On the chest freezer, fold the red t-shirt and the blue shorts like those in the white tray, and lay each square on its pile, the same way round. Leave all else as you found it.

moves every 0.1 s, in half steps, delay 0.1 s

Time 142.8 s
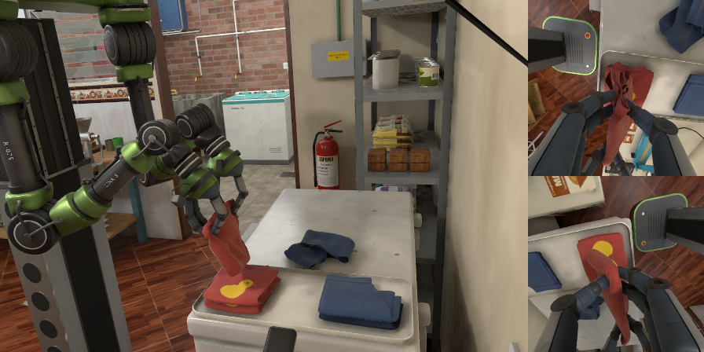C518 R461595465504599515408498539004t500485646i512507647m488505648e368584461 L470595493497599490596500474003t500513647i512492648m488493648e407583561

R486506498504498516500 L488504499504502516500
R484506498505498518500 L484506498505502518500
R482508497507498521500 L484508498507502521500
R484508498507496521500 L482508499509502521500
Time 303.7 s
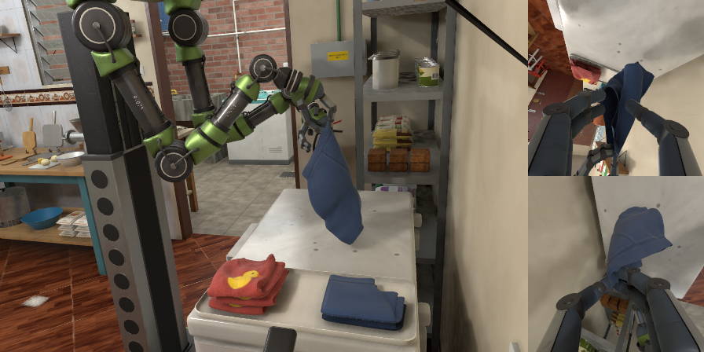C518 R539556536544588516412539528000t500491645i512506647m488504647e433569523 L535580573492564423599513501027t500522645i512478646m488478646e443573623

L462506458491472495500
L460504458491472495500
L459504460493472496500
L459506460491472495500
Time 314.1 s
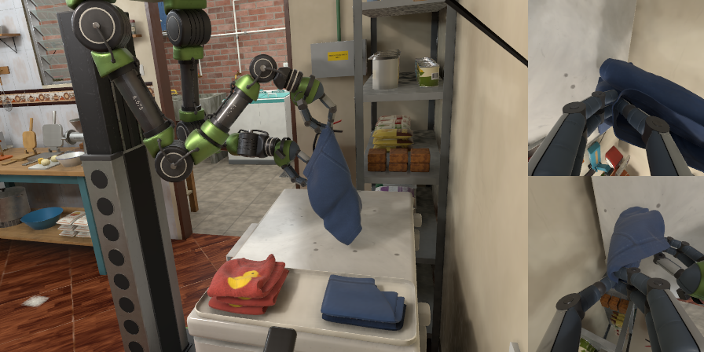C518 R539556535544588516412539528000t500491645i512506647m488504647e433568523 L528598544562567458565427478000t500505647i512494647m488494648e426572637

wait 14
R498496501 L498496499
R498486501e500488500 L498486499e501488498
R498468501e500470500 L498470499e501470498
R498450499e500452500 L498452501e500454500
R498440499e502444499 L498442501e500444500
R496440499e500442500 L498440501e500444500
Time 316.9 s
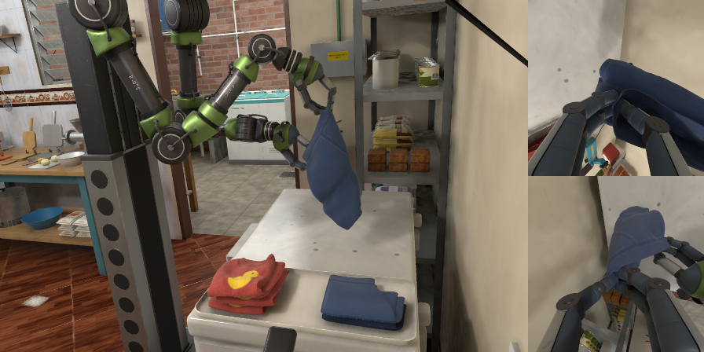C518 R540544535544588516412539528000t500491645i512506647m488504647e433556523 L528585544561567458565427478000t500505647i512494647m488494648e426560637

hold
hold
hold
hold
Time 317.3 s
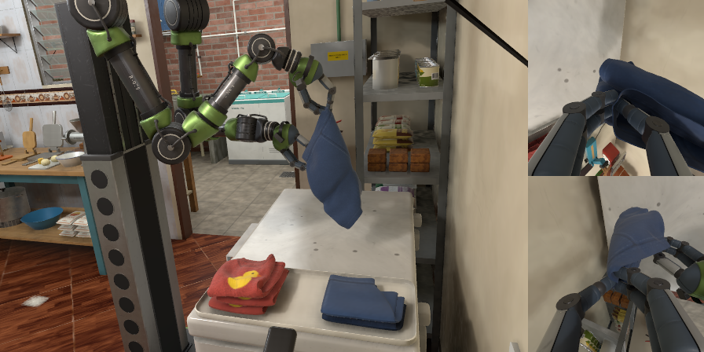C518 R539543536544588516412539528000t500491645i512506647m488504647e433556523 L528585544562567458565427478000t500505647i512494647m488494648e426560637

L498498501
R500500500502502501500
R502500501502506501500 L495498505501498502500
R506502502503508503500 L494498507
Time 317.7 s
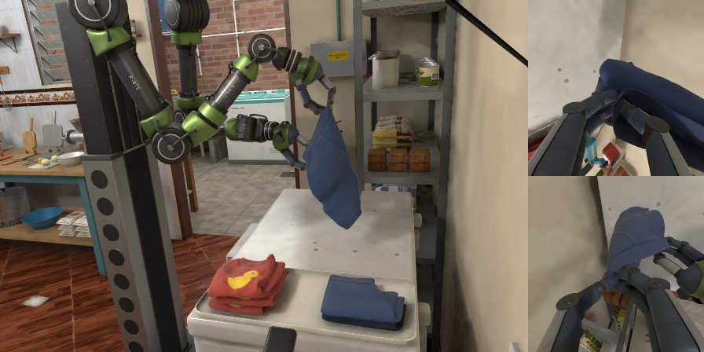C518 R540544536544588516412539528000t500491645i512506647m488504647e433556523 L528585544561567458565427478000t500505647i512494647m488494648e426560637

R507502504503512503500 L493498509503498505500
R511504505503514505500 L495500511502498507500
R513508506504518507500 L496498513502498507500
R517510505506522508500 L496498515502496509500
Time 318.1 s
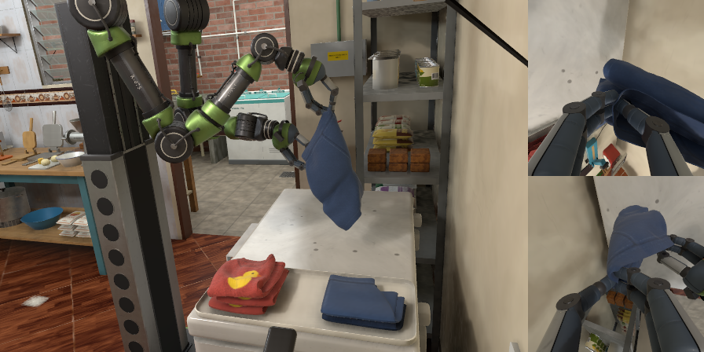C518 R541544536544589515414537535000t500491645i512506647m488504647e435555524 L528585546560569460567429478000t500505647i512494647m488494648e425559637

R519512505507526510500 L493496517504496509500
R523512506507528510500 L493496519504494509500
R523514508507532510500 L492496523505494512500
R525516509507534510500 L492496523505494512500
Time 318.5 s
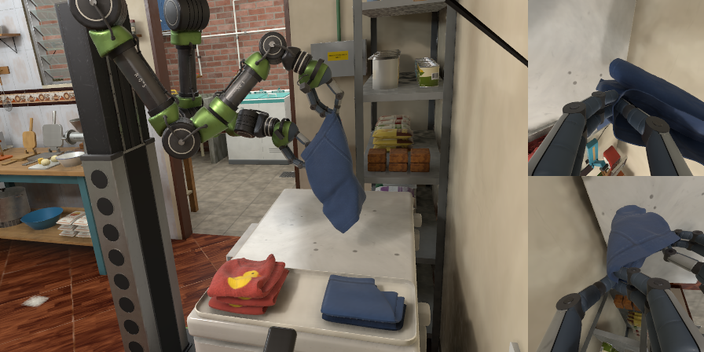C518 R545547537540591513418530548000t500491645i512506647m488504647e439554525 L527585549557573462571433479000t500505647i512494647m488494648e425559638

R526518509509534513500 L491494525505494512500
R526518509509534513500 L492494523505494512500
R526518509509534513500 L494492523505494512500
R525520509509534513500 L494494523506494514500
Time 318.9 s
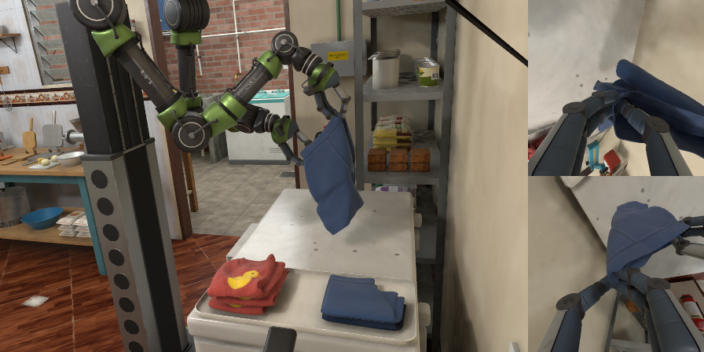C518 R549550538536593510426522564000t500491645i512506647m488504647e445550528 L526584553554577466576438480000t500505647i512494647m488494648e424559638

R525520509509536513500 L494492521506494514500
R523522508511536513500 L494490521506494514500
R523522508509536513500 L496490522505494512500
R522522510509534511500 L496488522505494512500
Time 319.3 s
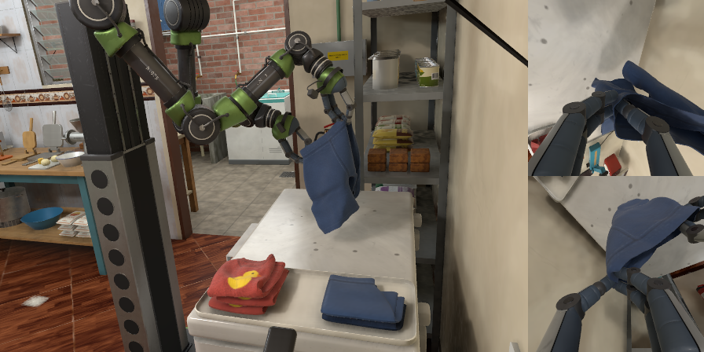C518 R554554540531595508440513579000t500491645i512505647m488504647e452546531 L526583556548582471581445480000t500505647i512494647m488494648e424559637

R522524510509534511500 L497490520505494512500
R522524510509534513500 L497488520505494512500
R522524510511534513500 L497488520507494512500
R522524510511534513500 L498488520506494514500
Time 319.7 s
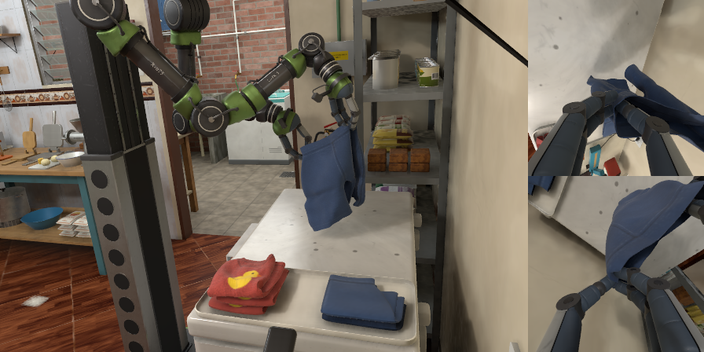C518 R558558541526596508455505589000t500491645i512505647m488504647e458542533 L525582560544586474585451481000t500505647i512494647m488494648e424559636

R520526512511534513500 L499486518506494514500
R520526512509534513500 L499486518504494514500
R518526511509534513500 L499486518505494512500
R518526511509536513500 L501484519505494512500
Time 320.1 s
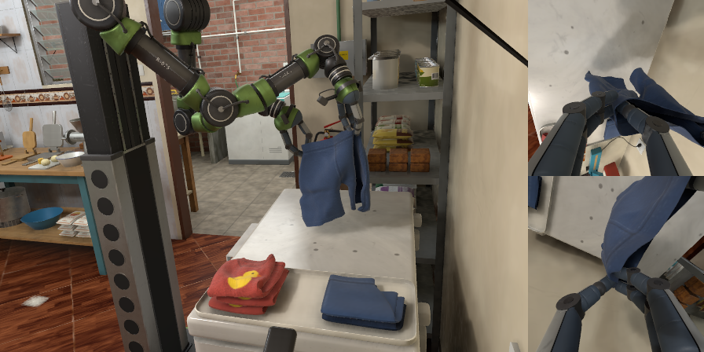C518 R561563543520598509473496596000t500491645i512505647m488505647e465536535 L525580563538590479589459483000t500505647i512494647m488494648e426560634

R516526511509536513500 L501484517507494512500
R515526513509534511500 L501484517506494514500
R515526513509534511500i500492497 L504486516505494512500
R513526512509532511500 L502486515505494512500
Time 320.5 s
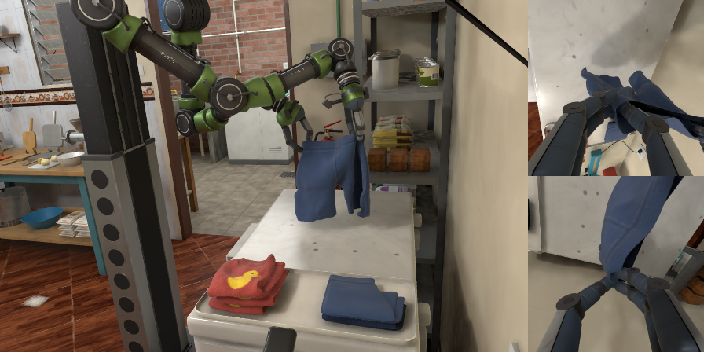C518 R564567546515598511493490599000t500491645i512505646m488505647e472529536 L526578566532593483593466485000t500505647i512494647m488494648e428560631

R511524511509530511500 L503486513506496510500
R509522511507526510500 L503486511504496509500
R508518508506522508500 L504488509504496509500
R506516508506520508500 L502490509502496507500
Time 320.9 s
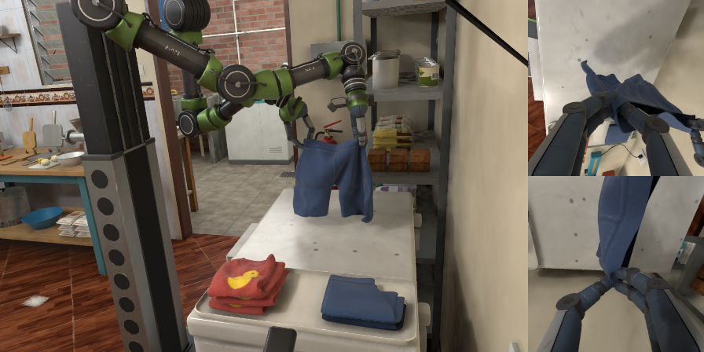C518 R567572548511599513510486598000t500491645i512505647m488505647e478521537 L527576569527595486595471486000t500505647i512494647m488494648e431561628

R503512505505516505500 L500490506502496507500
R501508502503514503500 L498492506503498505500
R499506502503508503500
R499502502502506501500 L498496501
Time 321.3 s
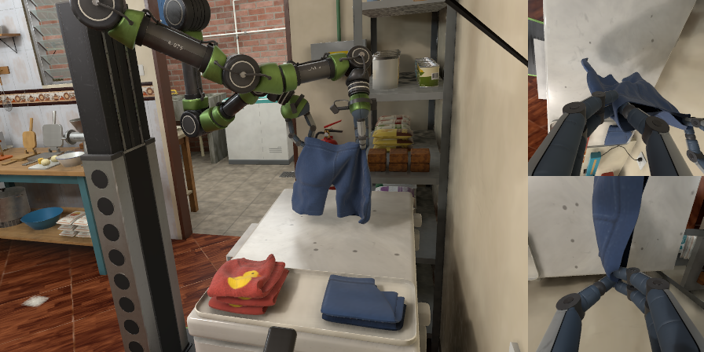C518 R568574549509598515519484597000t500491645i512505647m488505647e481515538 L528575570523596487596475488000t500505647i512494647m488494648e434561626

R498500499
R496498499500502500500
R496498499 L498498499
hold
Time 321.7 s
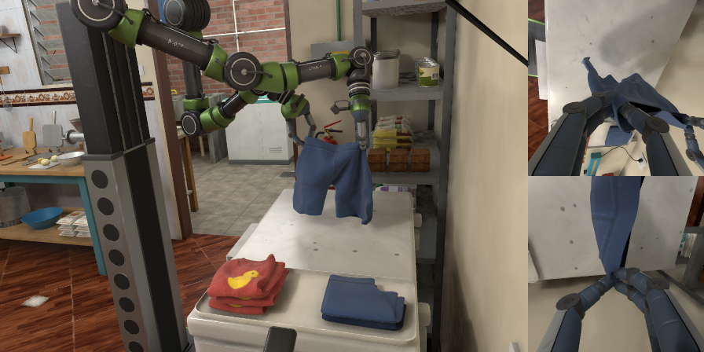C518 R568575549509598515521483596000t500491645i512505647m488505647e482514538 L528575570523597488596475488000t500505647i512494647m488494648e434561626

hold
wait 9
B500501500
B500509500
B500522500
